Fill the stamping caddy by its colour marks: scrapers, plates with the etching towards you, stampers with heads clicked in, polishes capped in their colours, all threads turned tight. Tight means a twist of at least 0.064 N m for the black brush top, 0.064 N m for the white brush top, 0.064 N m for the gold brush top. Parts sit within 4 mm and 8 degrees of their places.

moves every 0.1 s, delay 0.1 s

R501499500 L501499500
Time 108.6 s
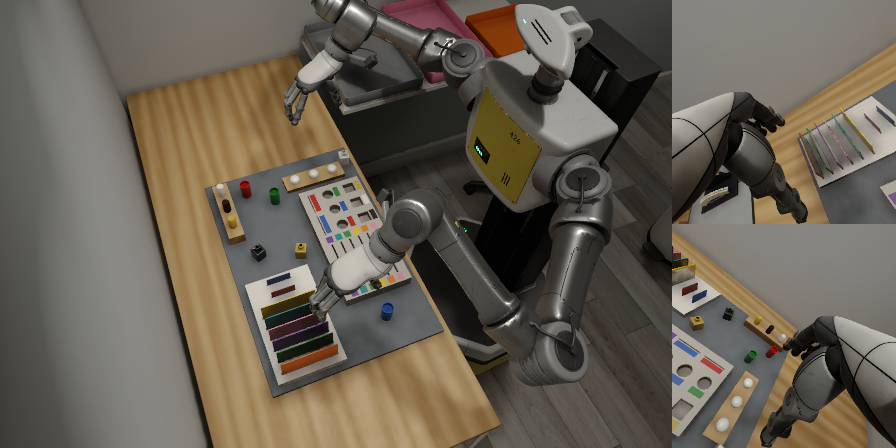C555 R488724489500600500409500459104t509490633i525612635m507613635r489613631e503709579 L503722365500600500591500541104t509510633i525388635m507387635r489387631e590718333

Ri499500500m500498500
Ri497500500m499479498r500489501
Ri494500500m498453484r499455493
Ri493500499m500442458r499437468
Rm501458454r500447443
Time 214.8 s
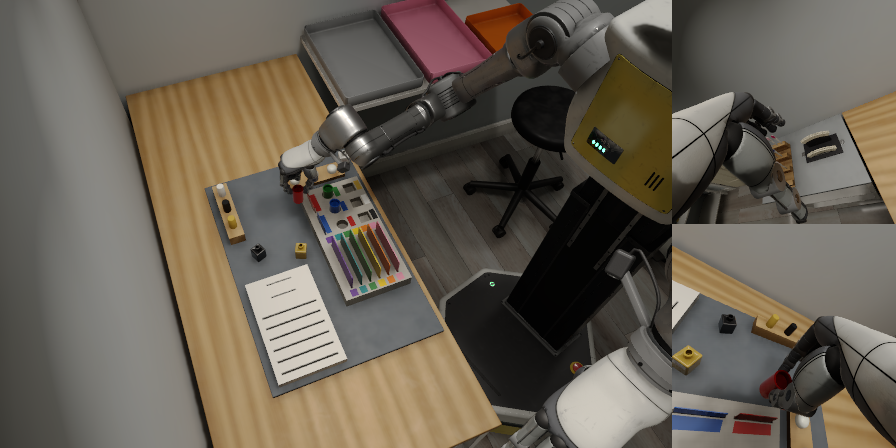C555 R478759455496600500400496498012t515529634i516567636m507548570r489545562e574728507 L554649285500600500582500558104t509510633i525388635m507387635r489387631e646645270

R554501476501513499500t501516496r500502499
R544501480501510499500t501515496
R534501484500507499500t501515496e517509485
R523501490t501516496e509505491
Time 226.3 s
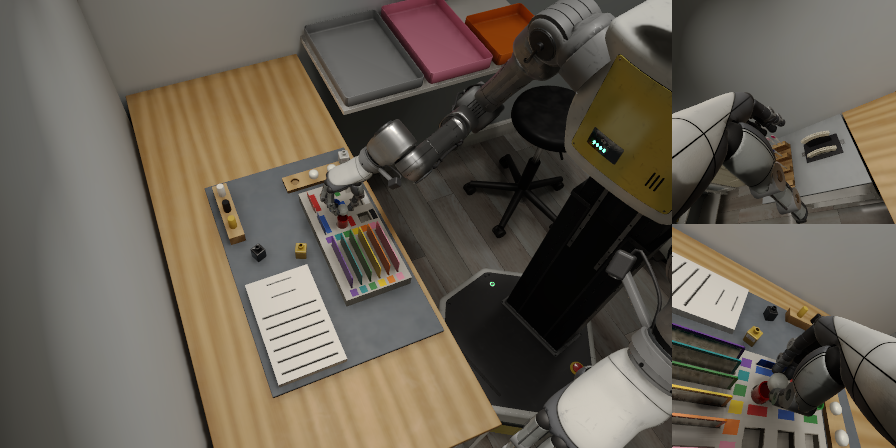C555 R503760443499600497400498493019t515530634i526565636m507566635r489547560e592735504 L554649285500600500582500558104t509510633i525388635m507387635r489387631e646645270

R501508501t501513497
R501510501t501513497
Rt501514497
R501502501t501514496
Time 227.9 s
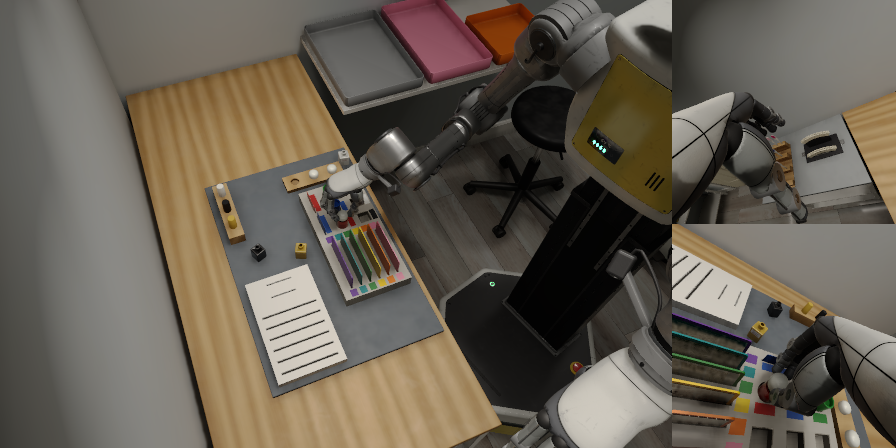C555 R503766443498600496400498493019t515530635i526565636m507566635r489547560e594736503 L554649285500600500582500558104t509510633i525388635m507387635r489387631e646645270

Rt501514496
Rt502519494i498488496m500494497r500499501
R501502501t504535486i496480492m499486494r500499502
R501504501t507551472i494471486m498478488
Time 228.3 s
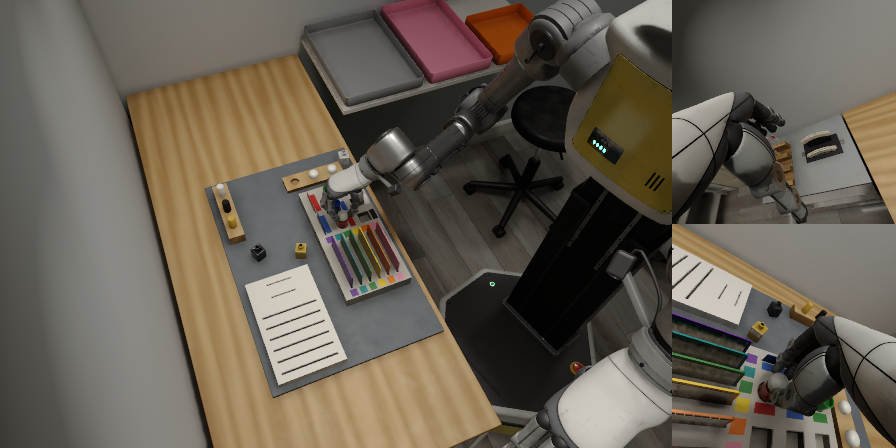C555 R503766443498600496400498493018t515531634i526565636m507566635r489546561e594736503 L554649285500600500582500558104t509510633i525388635m507387635r489387631e646645270

R501507502t508553470i494470485m498476487r499500500
R501511502t508552470m497475486r500501499
R502515502t508552469
R501517503t508552470
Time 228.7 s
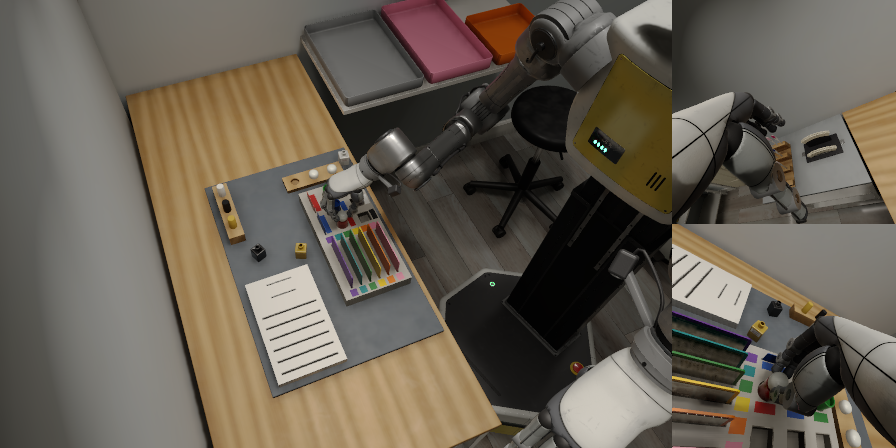C555 R503767443497600496400497493017t516532634i526565636m507566635r489546561e595736503 L555649285500600500582500558104t509510633i525388635m507387635r489387631e646645270

R500515503t508551470r500500499
R500511502t508551470i494469485
R500507501t508551470
R500502501t508551470
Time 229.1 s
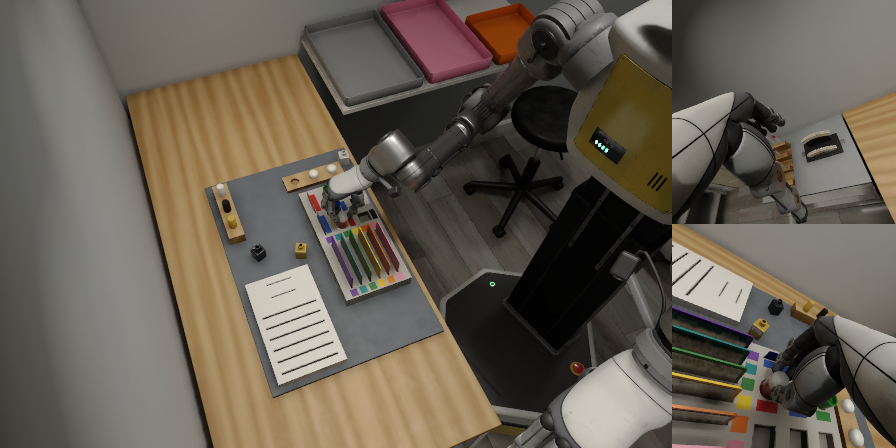C555 R503768443497600496400497493016t516533634i526565636m505566635r489547560e595736503 L555649285500600500582500558104t509510633i525388635m507387635r489387631e646645270

R500500500t508551470
R500499500t508551470
Rt508551470
R501499501t508551470
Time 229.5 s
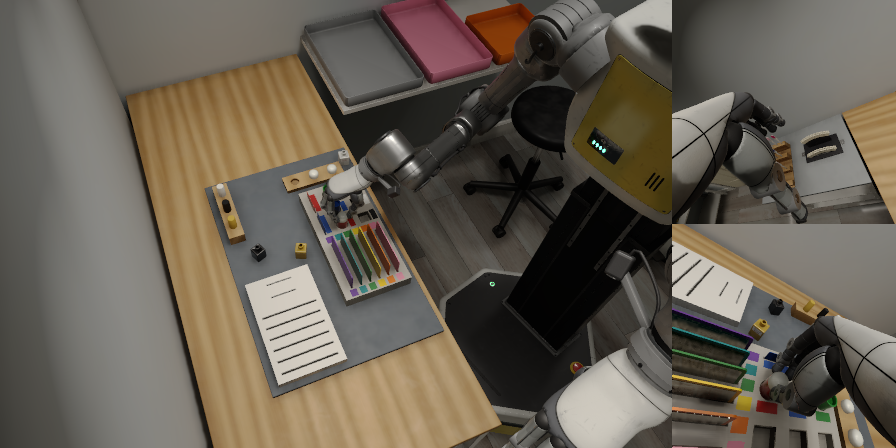C555 R503767443498600496400498493016t516533634i526565636m505566635r489547560e595736503 L554649285500600500582500558104t509510633i525388635m507387635r489387631e646645270

Rt508551470
Rt508551470
Rt508551470
Rt508551470
Rt505540481i495476490m500481490
R500500501t501515495i498492497m500493497
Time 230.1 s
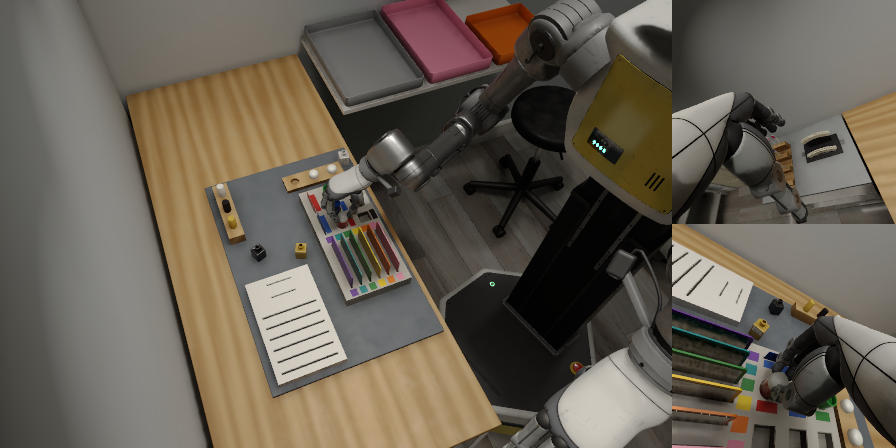C555 R503767443498600496400498493016t516533634i526565636m505566635r489547560e595736503 L554649285500600500582500558104t509510633i525388635m507387635r489387631e646645270

Rt500499500i501500500m500501500
Ri501500500
Ri500501500m500501500
Rt500501500
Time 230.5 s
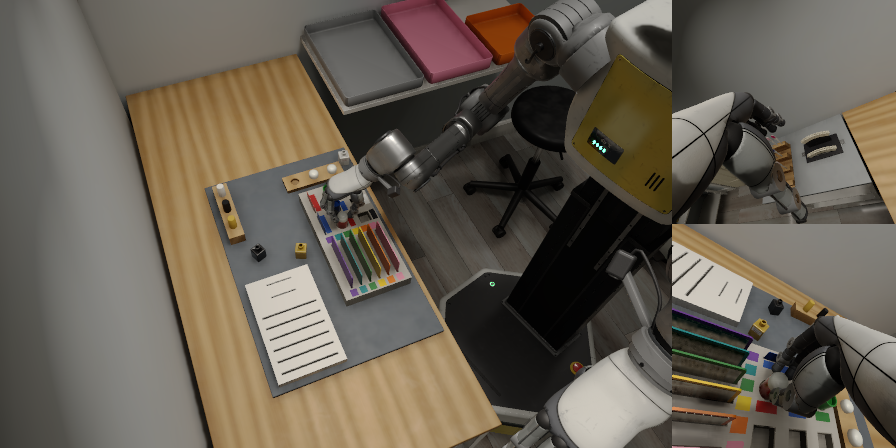C555 R503767443498600496400498493021t515530634i527566637m505567635r489547560e595736503 L554649285500600500582500558104t509510633i525388635m507387635r489387631e646645270

Rt500499499i499503499m500503499
Rt499496500i499508499m500507500r500499503
Rt499493500i499512499m501511500r500499506
Rt499492500i500511499m501511500r500499506
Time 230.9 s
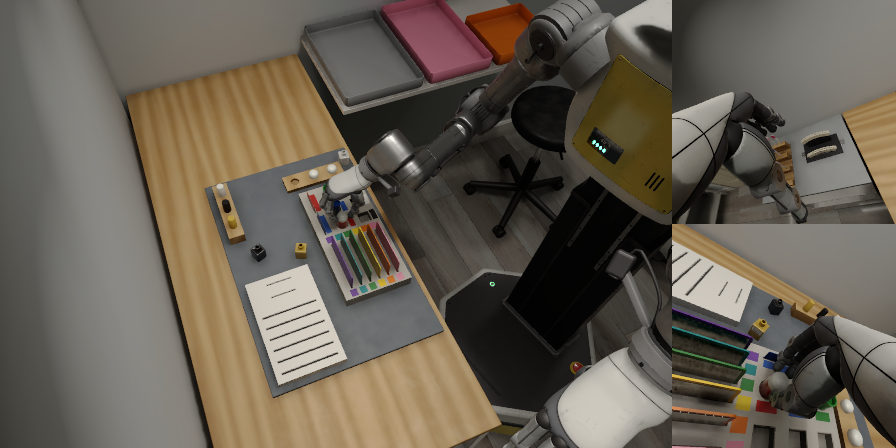C555 R503767443498600496400498493025t515529634i526570636m505571635r489546561e595736503 L554649285500600500582500558104t509510633i525388635m507387635r489387631e646645270

Ri500506500m501507500r500499506
Rr500499505
Rm501500500r500498504
hold
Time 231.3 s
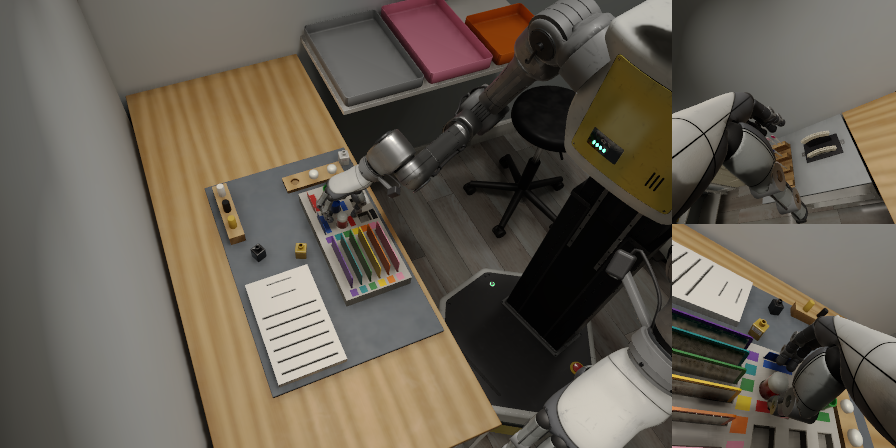C555 R503767443498600496400498493043t514521634i526581635m506581635r489545569e595736503 L554649285500600500582500558104t509510633i525388635m507387635r489387631e646645270

Rt500500501
hold
hold
R501497500
R501492501
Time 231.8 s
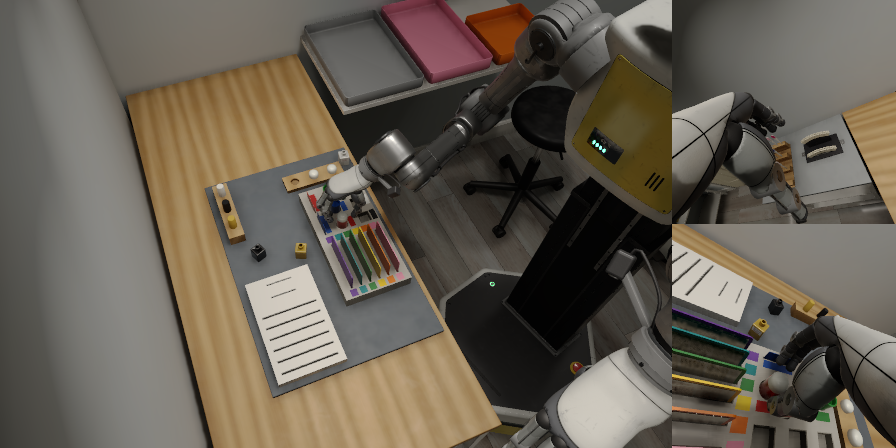C555 R503767443498600496400498493044t514521634i526581636m507581635r489543571e595736503 L554649285500600500582500558104t509510633i525388635m507387635r489387631e646645270

R500485502
R499480504
R496481511500502500500e490494507
R491486522500504500500
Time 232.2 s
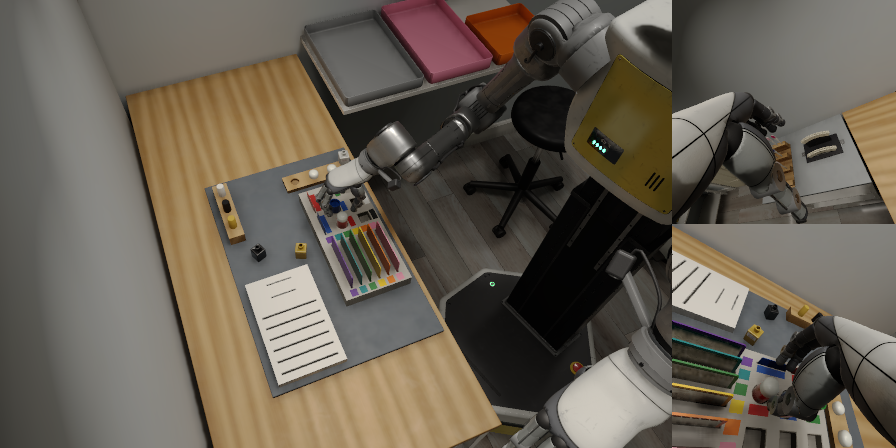C555 R502761444498600496400498493043t514521634i526581636m507581635r489543571e593736504 L554649285500600500582500558104t509510633i525388635m507387635r489387631e646645270

R484492537500506500500
R480497548500508500500
R476501556500509500500
R475504559500510500500
